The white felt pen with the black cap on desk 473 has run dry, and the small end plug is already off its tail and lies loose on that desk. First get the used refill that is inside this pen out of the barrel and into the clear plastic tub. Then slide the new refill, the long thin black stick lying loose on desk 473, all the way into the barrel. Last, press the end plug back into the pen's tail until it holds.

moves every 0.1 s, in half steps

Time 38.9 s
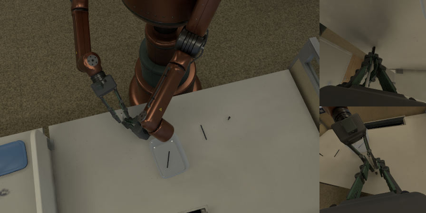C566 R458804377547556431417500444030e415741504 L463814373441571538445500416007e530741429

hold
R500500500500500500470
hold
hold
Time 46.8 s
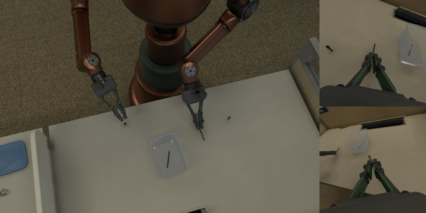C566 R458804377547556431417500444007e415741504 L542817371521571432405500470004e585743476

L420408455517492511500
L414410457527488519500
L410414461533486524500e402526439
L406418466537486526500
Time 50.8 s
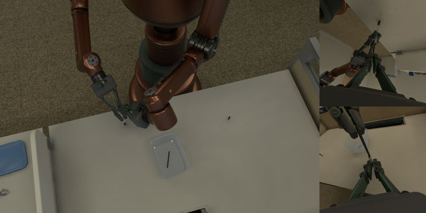C566 R458804377547556432417500444007e415741504 L463776373439569539445499416004e543743427

L501506502e521500490
L501504502e515500493
hold
hold
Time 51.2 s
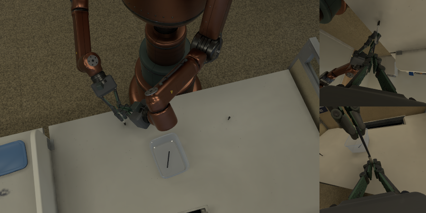C566 R458804377547556432417500444007e415741504 L463777373438568539445499416004e546743425

hold
L501498502
L501492502e512498490
L501488502e520498486
L500486500e520498483
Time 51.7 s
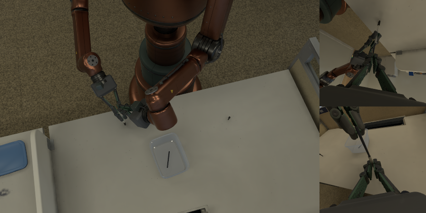C566 R458803377547556431417500444007e415741504 L463776373439569539445499416004e547743424

Le514498488
hold
hold
hold
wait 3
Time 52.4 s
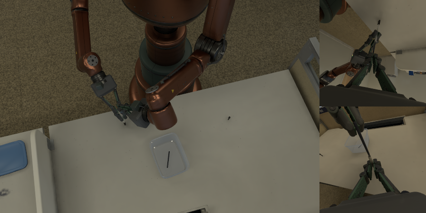C566 R458804377547556431417500444007e415741504 L463774373439568539445499416004e549743423

L500502500500500497500
L498504501499500496500
L498506501498500494500
L500508500
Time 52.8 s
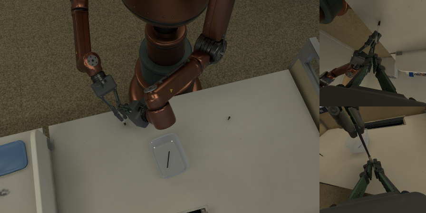C566 R458804377547556432417500444007e415741504 L463775373440570539445500416004e549743423

L500508500
L500508500
L500508500
hold
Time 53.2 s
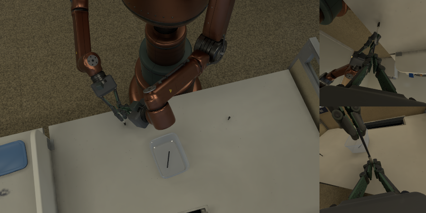C566 R458804377547556432417500444007e415741504 L463777373441571539445500416004e549743423

L501504502
hold
hold
hold
L500510500
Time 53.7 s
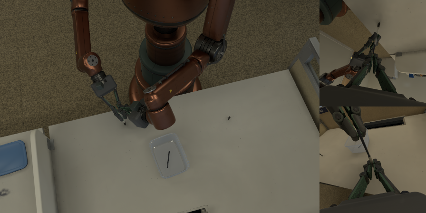C566 R458804377547556432417500444007e415741504 L463777373441571539445500416004e549743423

L500520500
L500532500
L500538500
L500542500
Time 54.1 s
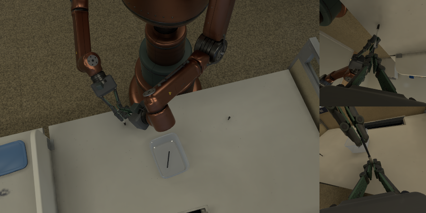C566 R458804377547556432417500444007e415741504 L463781373441570539445500416004e549743423

L501542502
L500538500
L500530500
L500520500
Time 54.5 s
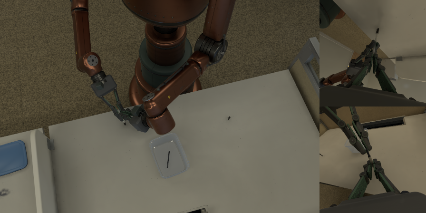C566 R458804377547556432417500444007e415741504 L463789373441570539445500416004e550743423

L500508500500500500516
hold
hold
hold
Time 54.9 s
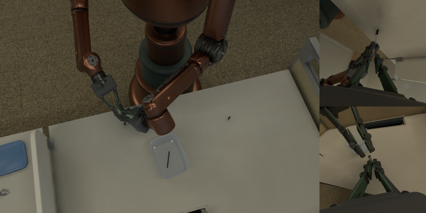C566 R458804377547556432417500444007e415741504 L463790373441570539445500416016e550743423

hold
hold
hold
hold
L514492491
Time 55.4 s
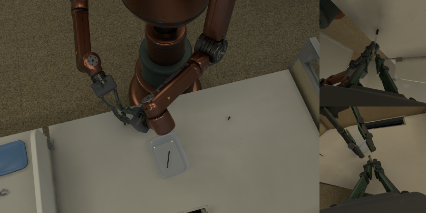C566 R458804377547556432417500444007e415741504 L463790373441570539445500416022e550743423

L530484486500498500500
L562480487500490500500e535510523
L588482496500478500500
L605488504500466500500
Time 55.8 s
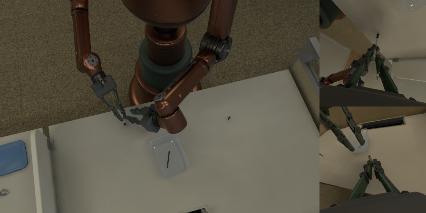C566 R458804377547556432418500443007e415741504 L474787371438571534452500412022e555744427

L610494510500460500500
L612502513500456500500
L617508515500454500500e558512619
L623514517500452500500e550506622
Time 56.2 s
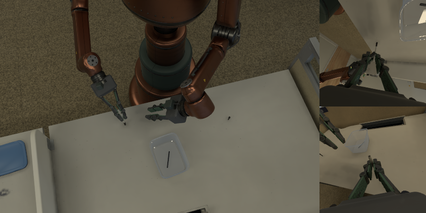C566 R458804377547556432417500444007e415741504 L492787373432571518474500403022e567748445

L628516518500452500500e543498623
L630520521500454500500e541492620
L630522521500456500500e535486614
L631526523501456502500e527482607
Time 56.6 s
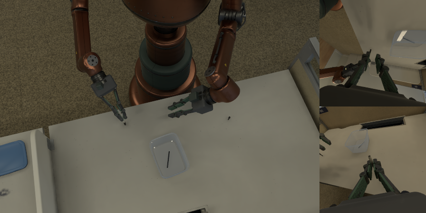C566 R458804377547556432417500443007e415741504 L517791377429571495506499400022e574747467

L631526523500456500500e519478601
L631528523500456500500e513476596
L631528523500456500500e506476589
L631532523500454500500
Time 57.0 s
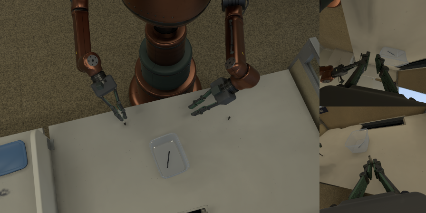C566 R458804377547556432417500444007e415741504 L540795381433570477532500405022e577743484

L629532523500454500500
L626532522500452500500
L623532522500452500500
L617532522502452499500e476482549
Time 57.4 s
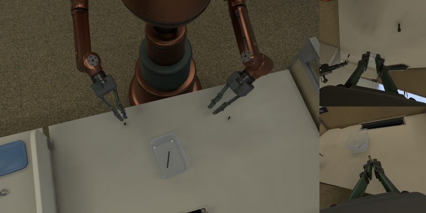C566 R458804377547556432417500444007e415741504 L562801385442570459558500419022e576739496

L609532521502454499500e483480545
L599532519500452497500e493478545
L589530516499454498500e505476543
L574524514499464498500e517478536
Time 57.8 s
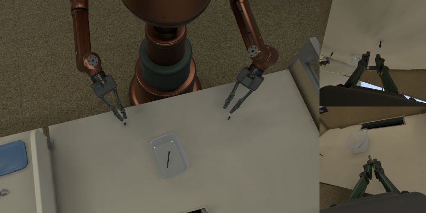C566 R458804377547556432417500444007e415741504 L580807389456570444578500438022e575735504

L556520511500476500500e518484521
L532510504
L515506503
hold
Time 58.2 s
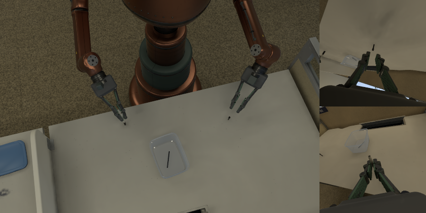C566 R458804377547556432417500444007e415741504 L585809390460570441583500444022e578733506

hold
hold
L492520491
L485542482
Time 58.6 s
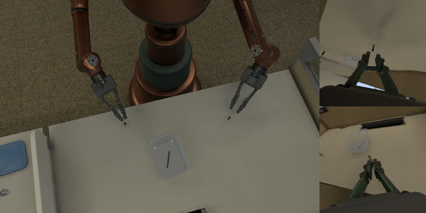C566 R458804377547556431417500444007e415741504 L585810389460570441583500444022e577733506

L481552477
L485548479
L490536485
L492526491
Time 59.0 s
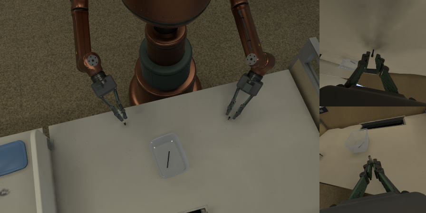C566 R458804377547556432417500444007e415741504 L582818386460570441583500444022e577736501

hold
hold
L500502500
hold
L500500500500500500478
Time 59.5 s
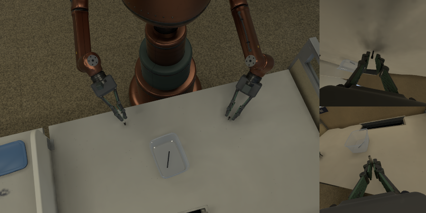C566 R458804377547556431417500444007e415741504 L582820385460570441583500444022e577737500

hold
hold
hold
hold
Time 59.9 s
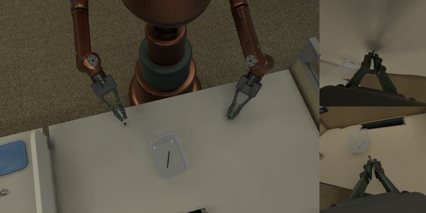C566 R458804377547556431417500444007e415741504 L582820385460570441583500444008e577737500

hold
hold
hold
hold
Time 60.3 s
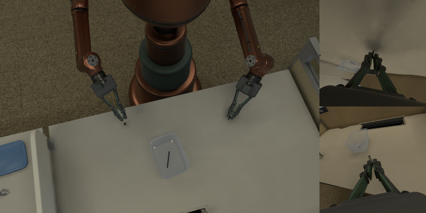C566 R458804377547556432417500444007e415741504 L582820385460570441583500444007e577737500

hold
L480484488
L458468475e468508496
L428448464500508500500e465512490
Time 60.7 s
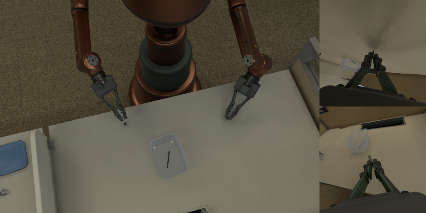C566 R458804377547556431417500444007e415741504 L578816383460570441582500443007e575737499

L408440459500518500500e476514481
L394436458500532500500e500514469
L386438460500542500500e517516457
L383440463500546500500
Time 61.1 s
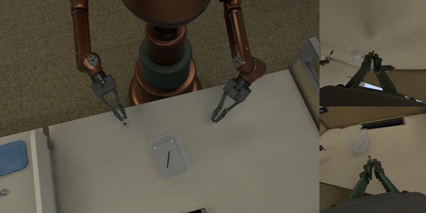C566 R458804377547556431417500444007e415741504 L562807376452571448573500431007e573740495

L379444468500546500500
L376446473498546501500
L374448478498544501500e512520427
L373450479501544502500e504520421
